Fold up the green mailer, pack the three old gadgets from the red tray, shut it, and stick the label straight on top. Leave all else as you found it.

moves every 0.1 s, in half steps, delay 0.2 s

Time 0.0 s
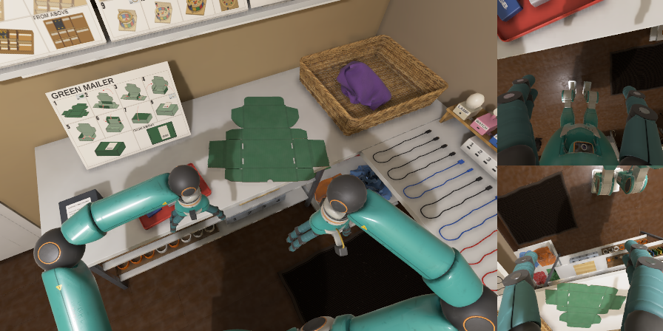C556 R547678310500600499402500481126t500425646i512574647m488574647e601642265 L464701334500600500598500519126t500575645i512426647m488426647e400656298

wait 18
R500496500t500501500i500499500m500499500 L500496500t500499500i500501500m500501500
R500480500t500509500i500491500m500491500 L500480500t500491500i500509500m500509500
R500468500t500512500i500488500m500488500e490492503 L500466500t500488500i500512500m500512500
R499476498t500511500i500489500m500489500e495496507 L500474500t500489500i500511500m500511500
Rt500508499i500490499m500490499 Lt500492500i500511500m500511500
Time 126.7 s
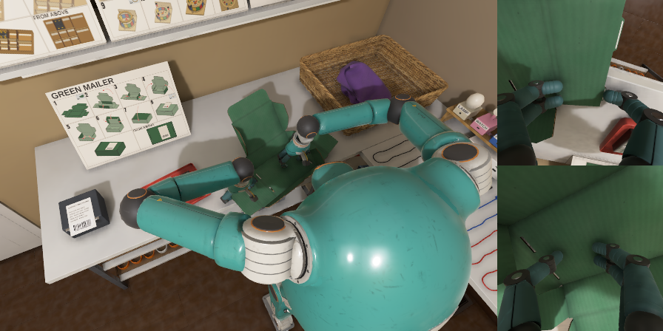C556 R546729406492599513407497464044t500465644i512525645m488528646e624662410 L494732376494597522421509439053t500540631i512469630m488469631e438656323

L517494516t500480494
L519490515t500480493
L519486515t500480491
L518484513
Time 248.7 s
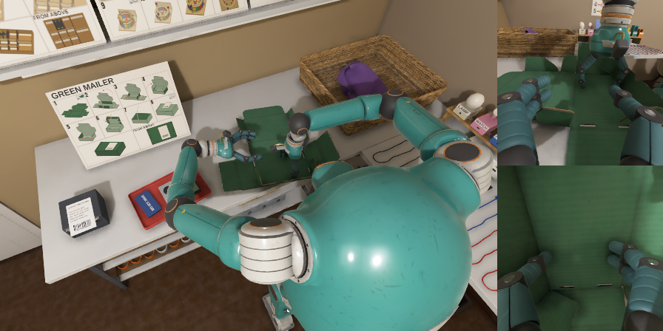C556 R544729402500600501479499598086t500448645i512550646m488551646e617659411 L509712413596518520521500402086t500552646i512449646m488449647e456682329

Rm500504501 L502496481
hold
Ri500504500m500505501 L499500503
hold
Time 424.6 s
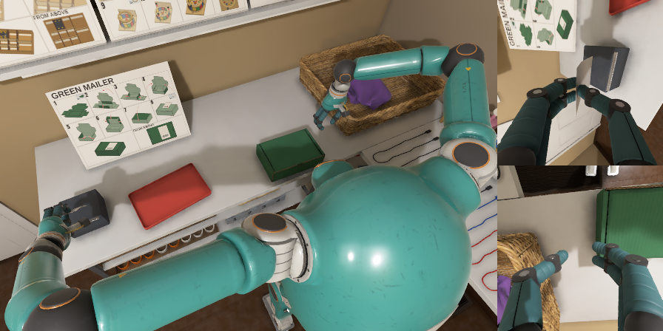C556 R579701431500600500408500462035t500473646i512526647m488526647e646619410 L375685332465559573525581447000t500503643i512491646m488492646e443605256

hold
hold
L534496527497500499500
L571494554495500498500
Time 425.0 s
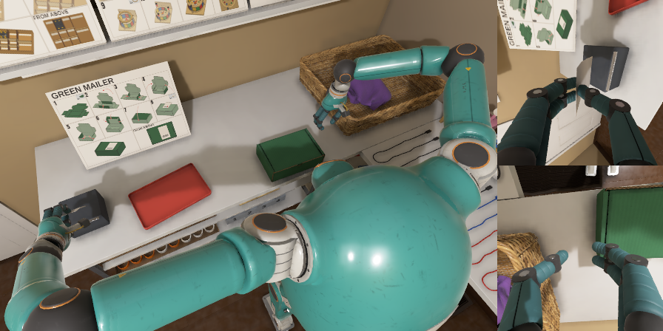C556 R579701431500600500408500462035t500473646i512526647m488526647e646619410 L375685332465559573525581447000t500503643i512491646m488492646e443605256

L585492564495500498500
L582492563495500498500t500488494
L581492564494502497500
L581494564494502497500
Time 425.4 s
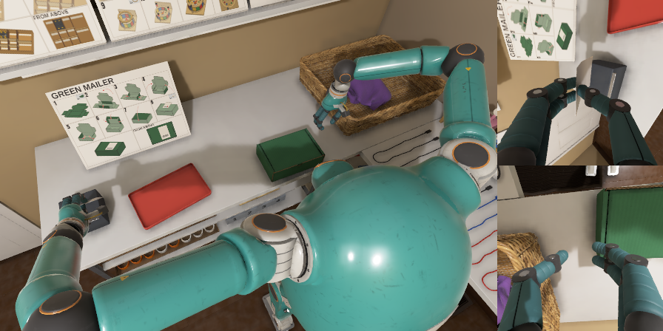C556 R579701431500600500408500462035t500473646i512526647m488526647e646619410 L387684341466561571526579444000t500503643i512491646m488492646e445603255

L582496563495502496500
L582492563496502497500
L581494561495502498500
L584494562495500498500
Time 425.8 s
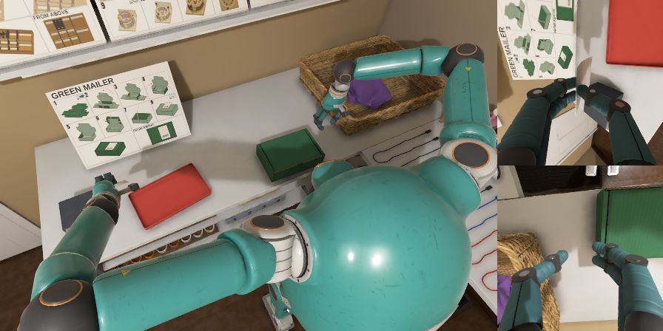C556 R579701431501600500408500462035t500473646i512526647m488526647e646619410 L404683356468565569528576441000t500503643i512492646m488492646e443601258

L585496560496500497500
L585498555
L588498552497500499500
L590498552
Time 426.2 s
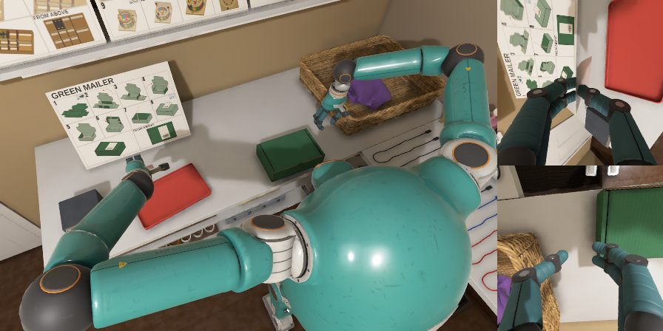C556 R579701431501600500408500462035t500473646i512526647m488526647e646619410 L423682369469568566528573438000t500503643i512492646m488492646e438606265

L589498551
L588500552497500499500
L588500552
L591500550e493548603
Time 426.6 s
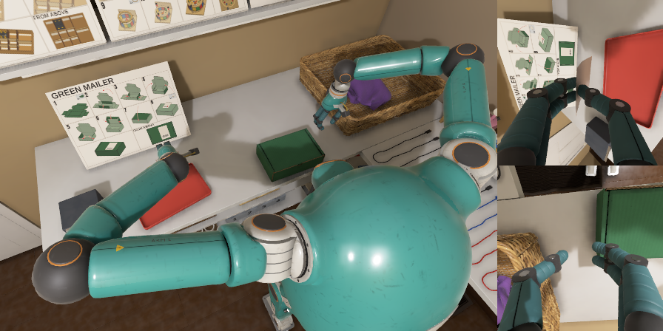C556 R579701431501600500408500462035t500473646i512526647m488526647e646619410 L443682381470569565529572437000t500503643i512492646m488492646e432615279

L593502544500502500500e503544606
L593502540e511544604
L596506533503500501500e520548609
L599504530e530544610
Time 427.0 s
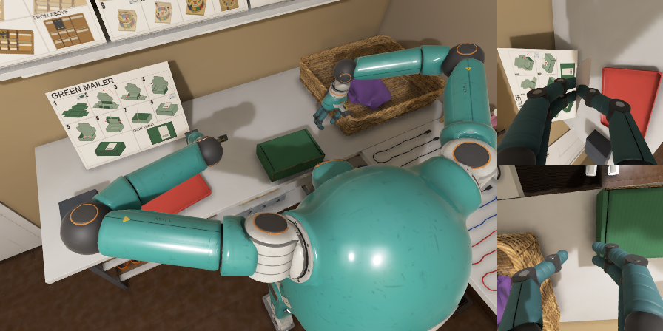C556 R579701431500600500408500461035t500473646i512526647m488526647e646618409 L462681392470570565529571436000t500503643i512492646m488492646e430626300

L600506527503502501500
L598504528504502503500t500489495i500517491m500517491
L600506527504502503500
L601508526503502501500e571530598
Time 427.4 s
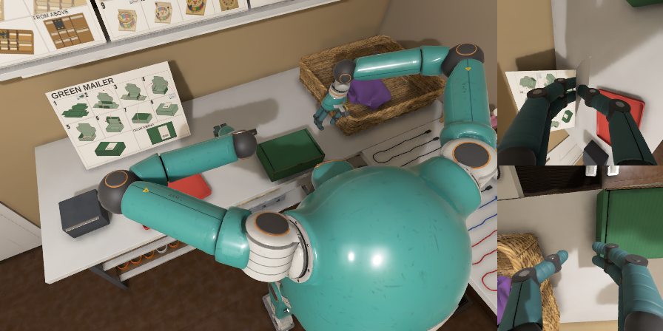C556 R579702431501600500408500462035t500473646i512526647m488526647e646619410 L487683400470569566528573437000t500503643i512492646m488492646e439638330

L599508521505502502500e577524588
L599510516506502503500e583528581
L600514511505502502500e590530573
L604516509507502501500e595530566
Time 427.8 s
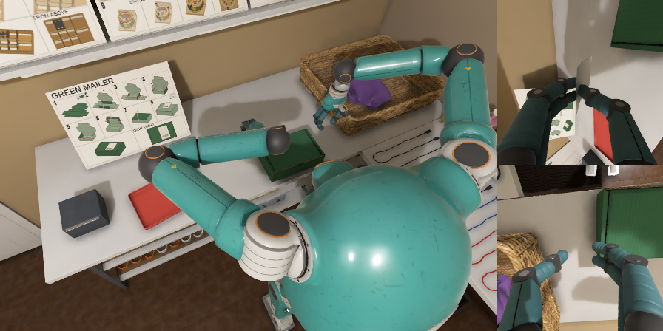C556 R579701431501600500408500462035t500473646i512526647m488526647e646619410 L506684405470567568526574439000t500504644i512492646m488492646e451643346

L603516507508502503500e599526557
L600516507508502503500e600524545
L599518505508502503500e601522538
L593516506506502503500e596518529
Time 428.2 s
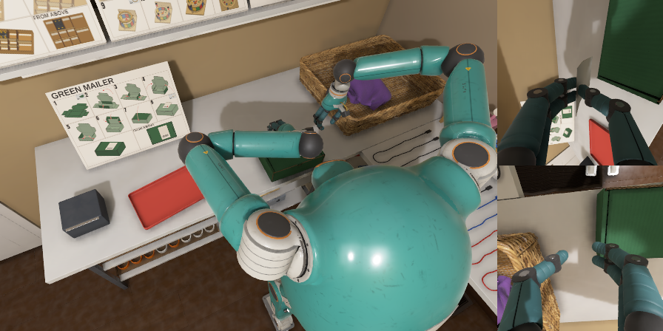C556 R579701431501600500408500462035t500473646i512526647m488526647e646619410 L528688407470563572524578442000t500504644i512492646m488492646e472650361

L556512505e557512515
L519508502e517504502
hold
hold
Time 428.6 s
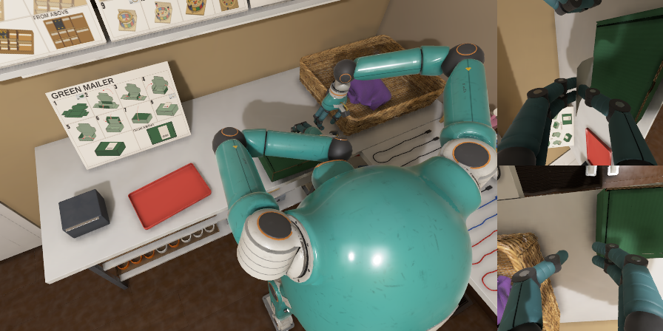C556 R579701431500600500408500462035t500473646i512526647m488526647e646619410 L547691409469559574522581445000t500504644i512492646m488492646e490653368

L499500498502500499500
L500500500
L498500501500500500500
L498502501
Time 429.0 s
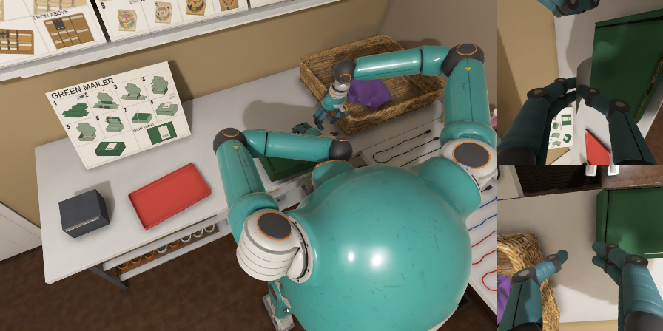C556 R579702431500600500408500462035t500473646i512526647m488526647e646619410 L547691409469559575522581446000t500504644i512492646m488492646e490654367

L498514505500502500500
L496528509500506500500
L496530509
R493500499 L497526504
